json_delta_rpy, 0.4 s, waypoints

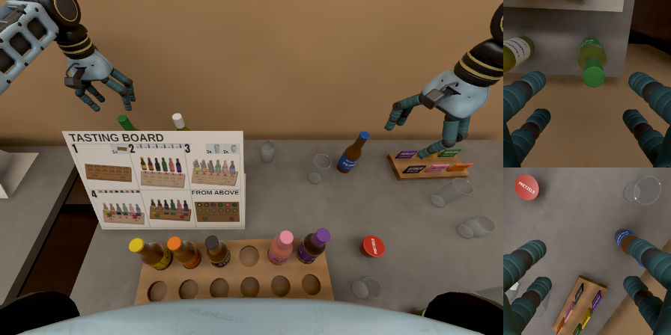R 424 -330 1124, -5 10 -99, 87 49 1, 66, tips 18 -41 131, 19 41 131, -19 41 131, -19 -41 131. L 587 369 1070, -2 0 -100, -3 100 0, 66, tips 19 41 131, 19 -41 131, -19 -41 131, -19 41 131. Base. Head 0 57. Camera 124 0 1470, 54 0 -84, 0 -100 0

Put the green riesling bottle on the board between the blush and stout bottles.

{"right": {"position": {"x": -0.3, "y": -0.2, "z": 0.1}, "index": {"index_x": 0.0, "index_y": -0.1, "index_z": 0.1}, "middle": {"middle_x": 0.0, "middle_y": 0.3, "middle_z": 0.0}, "ring": {"ring_x": 0.0, "ring_y": -0.3, "ring_z": 0.0}}, "left": {"position": {"x": 2.9, "y": 6.3, "z": -29.1}, "rotation": {"roll": 0.5, "pitch": -1.1, "yaw": -2.1}, "grip": 0.60, "thumb": {"thumb_x": 0.0, "thumb_y": 0.6, "thumb_z": -0.1}, "index": {"index_x": 0.0, "index_y": 0.2, "index_z": 0.0}, "middle": {"middle_x": 0.0, "middle_y": -0.4, "middle_z": 0.0}, "ring": {"ring_x": 0.0, "ring_y": 0.8, "ring_z": 0.0}}, "base": {"forward": -0.1, "left": 0.1, "turn_left": 0.0}, "head": {"pan": 0.1, "tilt": 0.0}}
